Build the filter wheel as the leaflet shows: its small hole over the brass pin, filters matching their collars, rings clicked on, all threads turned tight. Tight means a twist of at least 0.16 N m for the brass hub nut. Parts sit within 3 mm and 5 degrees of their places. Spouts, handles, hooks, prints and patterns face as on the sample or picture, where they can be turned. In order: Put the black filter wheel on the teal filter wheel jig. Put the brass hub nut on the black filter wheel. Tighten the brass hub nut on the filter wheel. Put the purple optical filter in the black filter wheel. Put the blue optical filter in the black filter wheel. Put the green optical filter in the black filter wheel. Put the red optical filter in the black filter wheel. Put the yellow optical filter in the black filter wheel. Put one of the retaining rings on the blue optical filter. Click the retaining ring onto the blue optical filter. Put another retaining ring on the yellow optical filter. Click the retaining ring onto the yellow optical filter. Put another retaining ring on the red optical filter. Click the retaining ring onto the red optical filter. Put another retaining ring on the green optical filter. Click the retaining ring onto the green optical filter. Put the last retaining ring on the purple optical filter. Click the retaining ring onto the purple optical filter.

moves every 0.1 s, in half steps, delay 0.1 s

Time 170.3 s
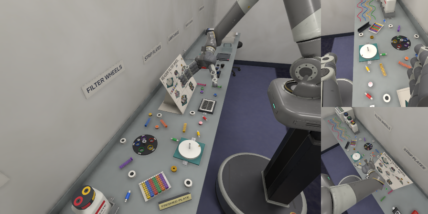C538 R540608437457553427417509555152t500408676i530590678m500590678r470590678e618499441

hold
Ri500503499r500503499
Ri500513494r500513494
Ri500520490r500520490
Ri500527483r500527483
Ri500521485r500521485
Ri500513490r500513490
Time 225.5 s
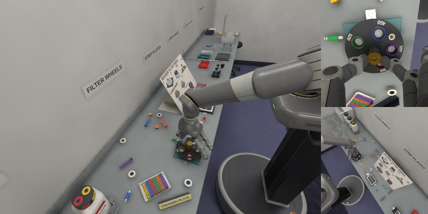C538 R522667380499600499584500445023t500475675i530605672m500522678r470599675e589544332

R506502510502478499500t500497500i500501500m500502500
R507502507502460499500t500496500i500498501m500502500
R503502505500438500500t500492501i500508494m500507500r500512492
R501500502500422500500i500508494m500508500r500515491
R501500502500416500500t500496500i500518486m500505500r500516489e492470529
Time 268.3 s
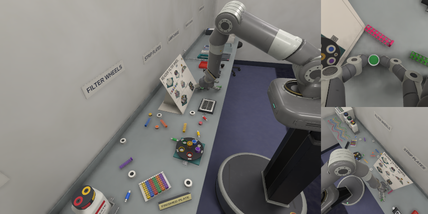C538 R571679529496577563600500506022t500474676i530624657m500520678r470625657e571537441

R502504499t500502499m500497499
R502498499t500505498i500498502m500493497r500497502
R502490499t500508497i500493506m500489495r500493506
R502480499t500506498i500491508m500491497r500493506
R502478499t500504499i500491507m500495498r500492506
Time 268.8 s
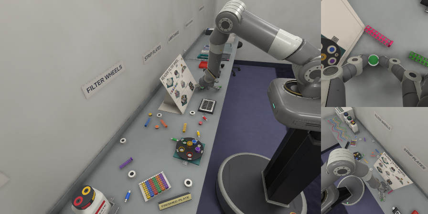C538 R571676529497578563600500506020t500475676i530619662m500518678r470619662e572535440

R501482502t500503499m500497499r500492506
R499486503i500499501r500493505
Rr500494504
Ri500504497m500495498
hold
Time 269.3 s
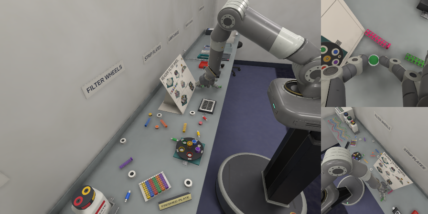C538 R571674529497578563600500506021t500475676i530612667m500519678r470609669e573533439

hold
R493488485497498499500
R486476466493498500500
R478470443483496499500
R471472424475492497500
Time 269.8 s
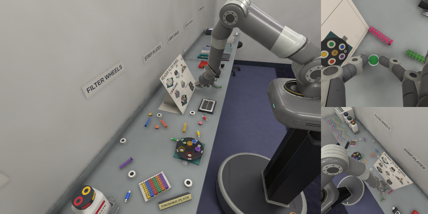C538 R568669522496582558600500508021t500475676i530612668m500519678r470608669e575527434

R464476412472490496500r500498501
R464482405472490496500t500504499i500502498m500494498r500497502
R461486404476490496500t500505499i500500499m500493498r500495503
R462488406479490497500t500506498i500499500m500491497r500494503
R463488403482490497500i500501500m500490497r500494503
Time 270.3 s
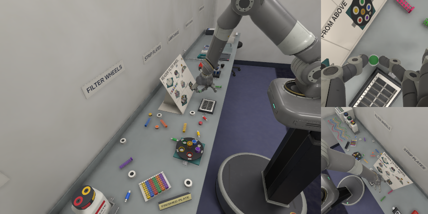C538 R558665496494593537598499517020t500475676i530607671m500519678r470603672e580516423

R463490403483490496500t500507497i500502499m500489496r500494503
R462492401486488497500t500507498r500494503
R462494401489488497500e505486452
R460494402492490498500t500506498i500499500m500491497r500497501e504490446
R462496401497490499500t500504499i500500499m500494498r500499500e500494436
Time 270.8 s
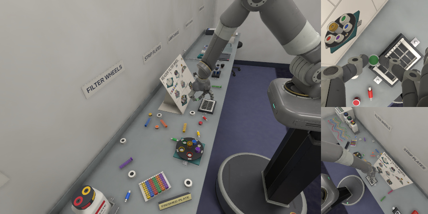C538 R547662468493596526596500527020t500476675i530608670m500519678r470596676e581511407

R463498400500490500500t500503499i500502498m500495499r500505498e500498425
R463498400501490502500i500499500r500508496
R462498401504490502500i500497502r500508496
R463498403508490502500i500498501r500506497
R464502402511490503500
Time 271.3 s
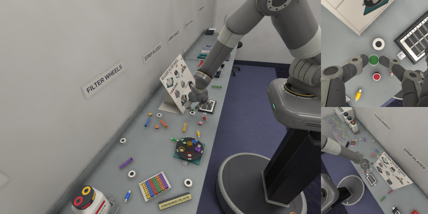C538 R537662441490595528593499537021t500475676i530606671m500519678r470604672e581513382

R465502406513490506500m500494498r500503498e515522396
R468502411514490508500e521526395
R470504415514490508500i500501499e529538385
R470506415515490509500
R470508415518492510500
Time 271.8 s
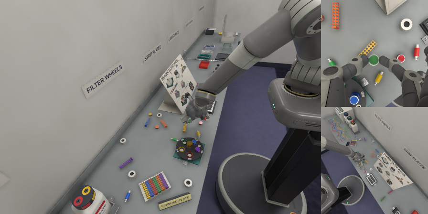C538 R527663416480590539589500545020t500475676i530606670m500519678r470607670e588522351

R470508415521492511500
R469514413522490512500i500499501m500493498r500499501
R472518414523490514500i500498502m500494498r500498502
R476522432518494510500m500495498
R484524456t500504499m500494498r500498501
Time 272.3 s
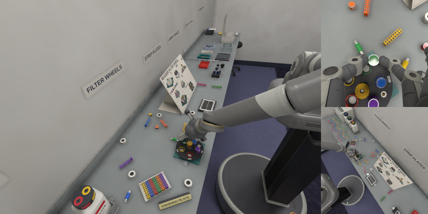C538 R519666393468578554586499552020t500475676i530606671m500519678r470606671e606548319

R493518481t500505499i500498501m500492498r500499500
Rt500503499i500499500m500495498
R500500500
Ri500502499r500501499
Ri500503499r500502499
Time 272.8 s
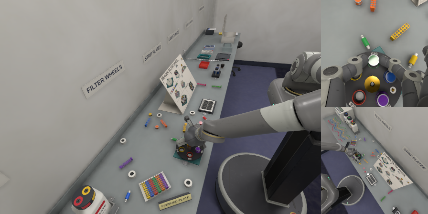C538 R518669391468578554586499552021t500475676i530604671m500519678r470605671e606551317

Ri500502499
R502502499500498500500
R503508498501498502500
R503512498
R502510499e501512494
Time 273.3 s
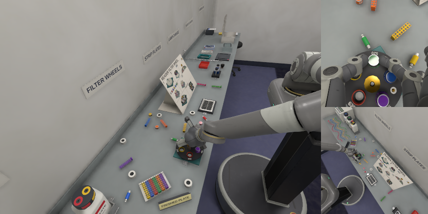C538 R518670390467577554585500552021t500475676i530606671m500519678r470607670e607552317

R500508500e501512494
R500508500e501508497
R500508500e497504499
R500506500e497504499
R500504500e498500501
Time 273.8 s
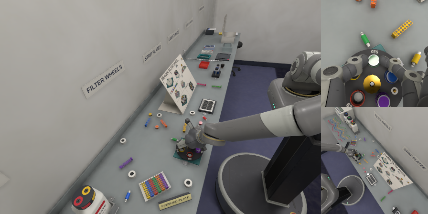C538 R518673390467577554585500552021t500475676i530606670m500519678r470607670e607555316

R500502500e500500500
Rt500504499m500494498e500502500
Rt500503499i500499501m500495498r500498501
Ri500499500m500494498r500499500
Rt500504499i500498501m500493498r500498501
Rt500502499i500499500m500496499
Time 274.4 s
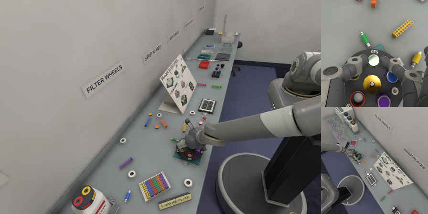C538 R518673390467577554585500552020t500475675i530605671m500519678r470605671e607555316

Rt500501500i500501500m500499500r500501500
Rt500499500m500501500
Rt500497500m500503500
Rt500495500m500504500
Rt500496500
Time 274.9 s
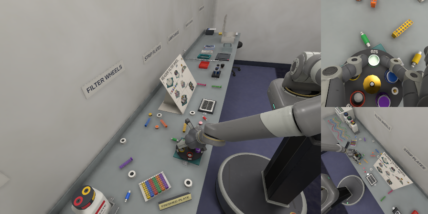C538 R518673390467577554585500552025t500474675i530606671m500522678r470606671e607555316

Rt500496501
hold
Rt500497501
R500500500
R500492500t500497500
R501476502t500497500
R509462514500502500500t500501500i500508495m500502500r500508495
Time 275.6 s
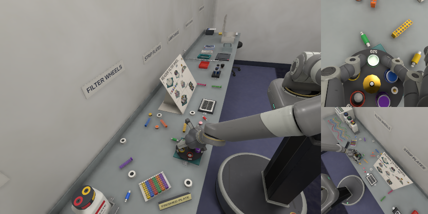C538 R518671390467577554585500552031t500470676i530606671m500524678r470606671e607553316

R524460535500510500500i500513491r500513491
R538466554500514500500t500501500i500511492m500503500r500513490
R550478568500516500500i500506495r500510492
R554490575500518500500i500505496m500502500r500507494
R554498575500520500500i500505496
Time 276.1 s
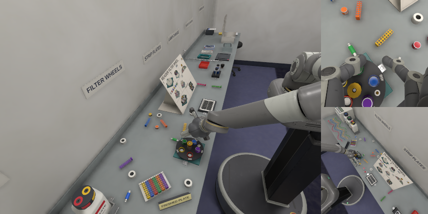C538 R528663403473577557590500543033t500470676i530618663m500527678r470622660e607545320

R553506573500520500500
R551512574500518500500i500505496r500501499
R550520572500516500500
R548528565502516499500
R539532551502514499500i500502498
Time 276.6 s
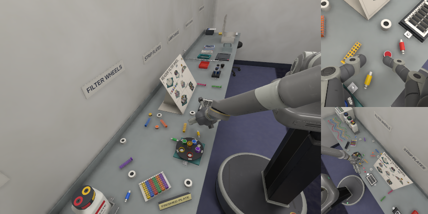C538 R543666424483578561596501527034t500470676i530623658m500528678r470624657e597544326

R522534531500510500500
R510528515499506498500
R503512505
hold
hold
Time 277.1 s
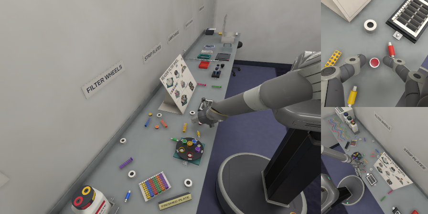C538 R547673430487578562598500520034t500470676i530623659m500528678r470624657e591547329

hold
R502506499
R505514497
R503518498
R500518500
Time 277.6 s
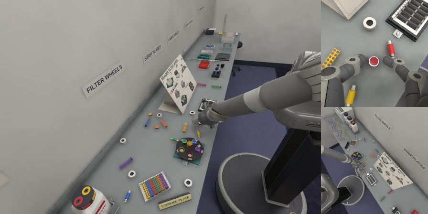C538 R548675429487578562598500520034t500470676i530623659m500528678r470624657e590549329

R501518502
R501516502t500504500i500502498m500495500
R500512500m500494500
R500508500t500505500m500494500
R502504499t500504500m500494499
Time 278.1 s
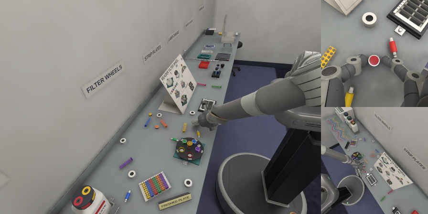C538 R548679429487577562598500520026t500473676i530622659m500523678r470624657e588551329

R502504499t500504500m500494499
Rt500505500m500495500
Rt500501499m500498499
Rt500504499i500501499m500494498r500497503
Rt500507498i500497503m500490496r500493506
